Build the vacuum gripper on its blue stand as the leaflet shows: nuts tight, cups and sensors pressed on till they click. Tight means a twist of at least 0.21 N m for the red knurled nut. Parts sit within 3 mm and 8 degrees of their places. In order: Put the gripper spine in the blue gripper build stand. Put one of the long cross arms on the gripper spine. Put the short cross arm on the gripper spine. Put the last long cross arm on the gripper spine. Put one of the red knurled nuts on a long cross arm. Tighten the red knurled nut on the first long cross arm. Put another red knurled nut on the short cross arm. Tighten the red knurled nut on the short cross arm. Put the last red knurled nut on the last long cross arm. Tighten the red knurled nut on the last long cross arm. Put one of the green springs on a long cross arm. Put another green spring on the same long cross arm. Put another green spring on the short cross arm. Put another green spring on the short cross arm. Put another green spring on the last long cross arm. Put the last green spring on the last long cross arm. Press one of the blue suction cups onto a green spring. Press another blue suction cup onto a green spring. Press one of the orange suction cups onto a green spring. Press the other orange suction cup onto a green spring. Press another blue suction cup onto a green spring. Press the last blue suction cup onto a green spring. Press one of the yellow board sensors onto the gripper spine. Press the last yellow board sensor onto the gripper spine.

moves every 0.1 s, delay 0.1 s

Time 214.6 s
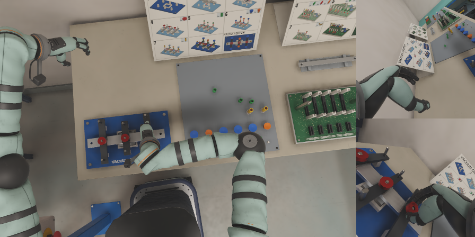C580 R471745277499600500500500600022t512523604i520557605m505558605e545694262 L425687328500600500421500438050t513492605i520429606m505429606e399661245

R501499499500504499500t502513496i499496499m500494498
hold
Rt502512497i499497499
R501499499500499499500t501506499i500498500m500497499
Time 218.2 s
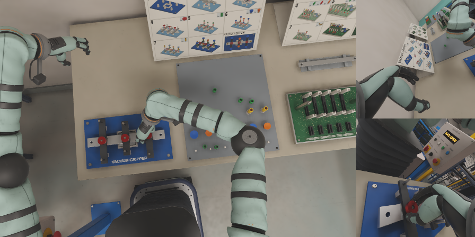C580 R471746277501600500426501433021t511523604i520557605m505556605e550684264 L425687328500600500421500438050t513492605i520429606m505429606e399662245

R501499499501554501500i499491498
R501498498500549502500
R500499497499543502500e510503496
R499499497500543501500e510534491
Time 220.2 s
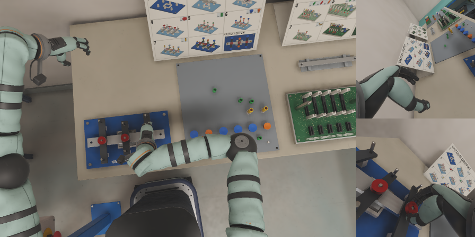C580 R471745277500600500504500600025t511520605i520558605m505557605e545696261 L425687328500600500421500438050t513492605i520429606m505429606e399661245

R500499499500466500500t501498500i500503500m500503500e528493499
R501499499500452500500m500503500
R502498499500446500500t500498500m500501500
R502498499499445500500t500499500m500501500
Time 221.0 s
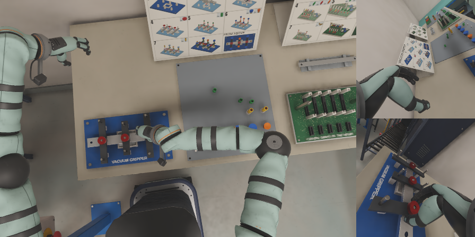C580 R472746276502600500405502532031t512517605i520561605m505561605e563681261 L426687328500600500421500438050t513492605i520429606m505429606e399662245

R500497501499452501500
R500498499499447501500
R499498498498445500500
R499498497498445500500
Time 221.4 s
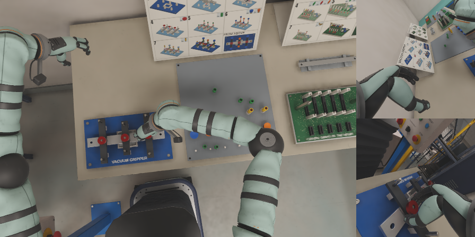C580 R472746277501600502409501459031t513517605i520562605m505561605e557683263 L425687328500600500421500438050t513492605i520429606m505429606e399661245

R499498498499445500500
R499498498500449499500
R499498498500469499500
R500498498500489499500
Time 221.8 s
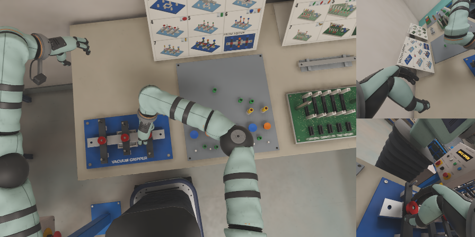C580 R471746277500600500473500404031t513517605i520561605m505561605e535686264 L425687328500600500421500438050t513492605i520429606m505429606e399661245

hold
hold
hold
hold
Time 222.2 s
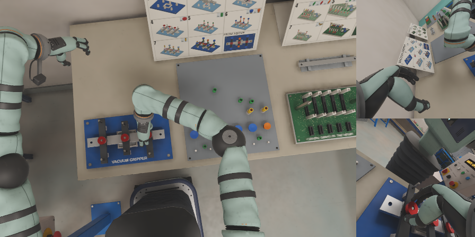C580 R471745277500600500477500403031t513517605i520561605m505561605e534686264 L425687328500600500421500438050t513492605i520429606m505429606e399662245

R500499499500501500500t500506500i500495500m500495500
R500498499500502500500
R501498499500504500500i500495500
R501499498500508500500t500504499i500499500m500500499
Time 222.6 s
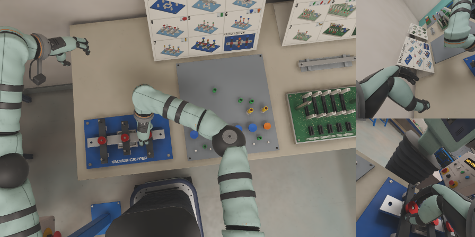C580 R471745277500600500475500403025t513520605i520558606m505557605e535686265 L425687328500600500421500438050t513492605i520429606m505429606e399661245

R501499498500526500500t501510497i499497498m500498498e522499500
R501499499500544500500t502515496i499495498m500495498
R501498499500552501500i499494498
R501498499501555501500t502514496i499493498m500494498
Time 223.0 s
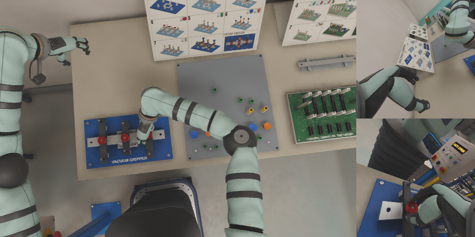C580 R471746277501600500433501426023t512522604i520558605m505557604e550685264 L425687328500600500421500438050t513492605i520429606m505429606e399661245

R501498499501555500500e536485495
R500498499500554501500
R500498499500550501500m500493498
R500498497500544501500e510503496
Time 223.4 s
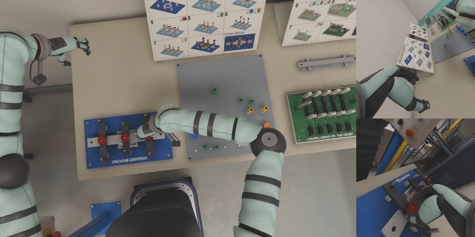C580 R471746277502600500400502490023t512522604i520558605m505557604e560679262 L425687328500600500421500438050t513492605i520429606m505429606e399661245

R499499497500545501500e509533491
R500498499501551501500
R500498500501554501500
R499498499501555500500
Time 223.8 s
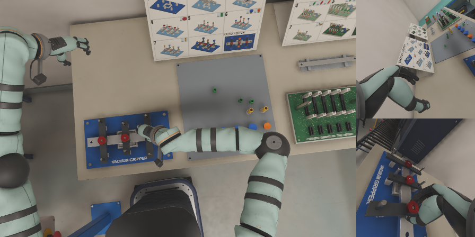C580 R472746277501600499426501567022t512522604i520557605m505557604e561689260 L426687328500600500421500438050t513492605i520429606m505429606e399661245

R499498499501555499500
R499498499501554499500
R499497499502542499500t503515496i499493499
R499497499502519499500
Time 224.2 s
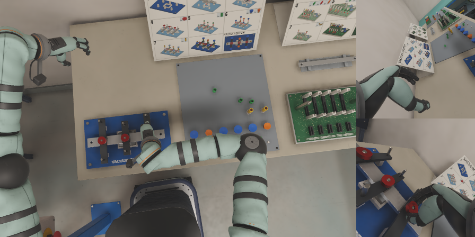C580 R471746277499600499490501600022t512522604i520557604m505557604e549696260 L425687328500600500421500438050t513492605i520429606m505429606e399661245

hold
hold
R500498500500500499500
hold
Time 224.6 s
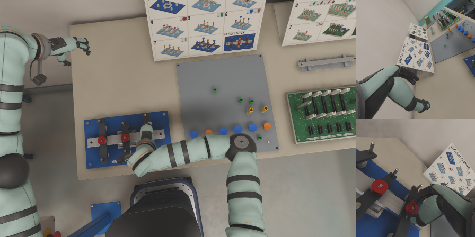C580 R471746277499600501507500600022t512522604i520556605m505557605e544697261 L426687328500600500421500438050t513492605i520429606m505429606e399661245

hold
R500499499500500500500t505515496
hold
hold
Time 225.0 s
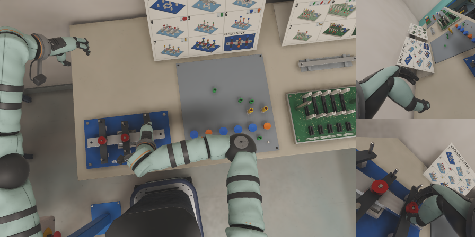C580 R471746277499600501508499600022t512522604i520556605m505557605e544697261 L425687328500600500421500438050t513492605i520429606m505429606e399661245

hold
R500498499500499499500t503509498i499497499m500497499
R500498500499498499500t500502500i500499500m500499500
R500498500499497499500t500499500i500501500m500501500
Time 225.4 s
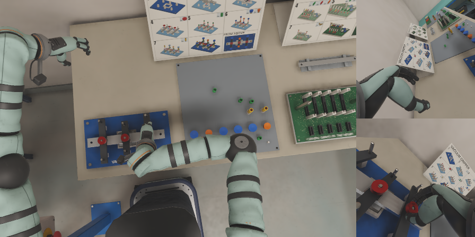C580 R471746277499600501507499600023t512521604i520557605m505557605e544697261 L425687328500600500421500438050t513492605i520429606m505429606e399661245

R500499499500492499500t500499500i500502500m500502500
R501499499500474499500t500499500i500503500m500503500
R501499499499455499500t500499500i500503500m500503500
R502499498499447500500m500501500e539483497
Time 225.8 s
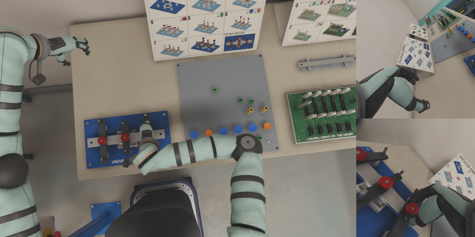C580 R471746277500600500478500598028t512518605i520559605m505559605e549696260 L425687328500600500421500438050t513492605i520429606m505429606e399661245

R502498499500445501500
R501498499500445500500t500499500m500501500
R501499498499445500500i500501500
R500498500499449501500t501499500e499467508
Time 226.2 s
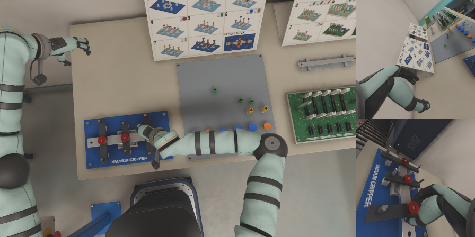C580 R472746276502600500413502549030t512518605i520560605m505561605e562687260 L426687328500600500421500438050t513492605i520429606m505429606e399661245

R499497501499453501500
R500497502499453501500
R500497500499449501500
R499497498499446501500
